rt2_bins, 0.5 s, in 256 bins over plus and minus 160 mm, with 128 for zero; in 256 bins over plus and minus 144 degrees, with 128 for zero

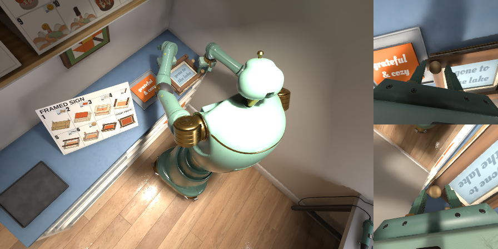R 517 -187 838, 0 0 -100, 19 98 0, 46. L 580 69 836, 0 -1 -100, -2 -100 1, 46. Base. Camera -117 531 1986, 24 -36 -90, -39 -89 24

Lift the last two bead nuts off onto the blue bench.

0 128 128 128 128 128 75 148 128 128 129 128 128 74 148 128 128 128
